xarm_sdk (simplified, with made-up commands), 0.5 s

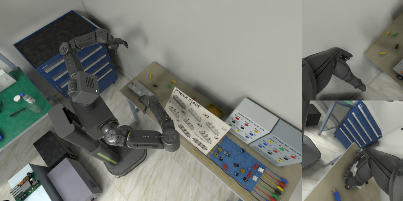R 355 -51 116, 12 2 -99, -22 98 -1, 17, tips 14 18 90, 14 60 92, 6 36 62, -8 34 55, -18 33 50. L 448 331 312, 0 0 -100, -100 0 0, 81, tips 13 10 103, 18 -89 104, 3 -90 105, -11 -90 102, -24 -88 86. Base. Camera 124 -568 1211, 24 41 -88, 80 -60 -7
right.set_servo_cartesian([355.3, -50.9, 116.2, -179.6, 7.1, -167.1])
right.set_gripper_position(182)
right.move_thumb(13.8, 18.4, 90.2)
right.move_index(13.8, 60.0, 91.7)
right.move_middle(5.5, 36.4, 62.0)
right.move_ring(-7.9, 34.1, 54.9)
right.move_little(-18.0, 32.5, 49.7)
left.set_servo_cartesian([448.1, 331.5, 312.2, 179.9, -0.1, -90.0])
left.set_gripper_position(850)
left.move_thumb(12.6, 10.4, 103.3)
left.move_index(17.7, -89.1, 104.2)
left.move_middle(3.4, -89.5, 105.2)
left.move_ring(-10.5, -90.1, 102.1)
left.move_little(-23.7, -87.9, 85.7)
base.move(0.0, 0.0, 0.0)

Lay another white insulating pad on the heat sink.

right.set_servo_cartesian([355.4, -51.1, 116.1, -179.6, 7.1, -167.1])
right.set_gripper_position(183)
right.move_thumb(13.8, 18.3, 90.1)
right.move_index(13.6, 60.1, 91.6)
right.move_middle(5.5, 36.4, 62.1)
right.move_little(-17.8, 32.5, 49.8)
left.set_servo_cartesian([448.3, 330.9, 312.3, 179.9, -0.1, -90.0])
base.move(11.9, -156.4, 2.5)
